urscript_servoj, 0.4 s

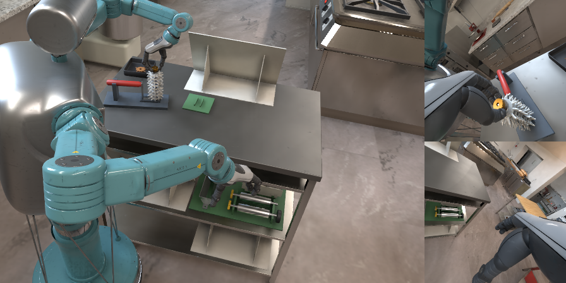R joints 39 121 -39 128 92 -37 27, 386 -442 197, 0 0 -100, 100 0 0, 96, tips 15 -12 123, 21 106 124, 4 106 125. L joints 117 37 -113 83 123 -114 -153, 444 280 178, 0 0 -100, 96 -29 0, 18, tips 15 -30 124, 24 -64 125, 6 -63 125. Torso joints 291. Base. Camera 2 -919 904, 40 64 -66, 88 -46 9
servoj([0.6835, 2.1039, -0.6730, 2.2308, 1.6095, -0.6525, 0.4744]) # right
rq_move(0) # right
set_thumb([0.015, -0.012, 0.123]) # right
set_index([0.021, 0.106, 0.124]) # right
set_middle([0.004, 0.106, 0.125]) # right
servoj([2.0334, 0.6441, -1.9749, 1.4519, 2.1437, -1.9877, -2.6626]) # left
rq_move(206) # left
set_thumb([0.015, -0.030, 0.124]) # left
set_index([0.024, -0.064, 0.125]) # left
set_middle([0.006, -0.063, 0.125]) # left
set_torso([0.291])
set_base([0.000, 0.000, 0.0000])

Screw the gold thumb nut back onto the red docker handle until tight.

servoj([0.6844, 2.1055, -0.6720, 2.2325, 1.6100, -0.6530, 0.4754]) # right
servoj([2.0353, 0.7022, -1.9891, 1.3953, 2.2868, -1.8971, -2.3696]) # left
rq_move(191) # left
set_thumb([0.015, -0.027, 0.124]) # left
set_index([0.024, -0.068, 0.125]) # left
set_middle([0.006, -0.066, 0.125]) # left
set_base([0.000, 0.000, 0.0002])
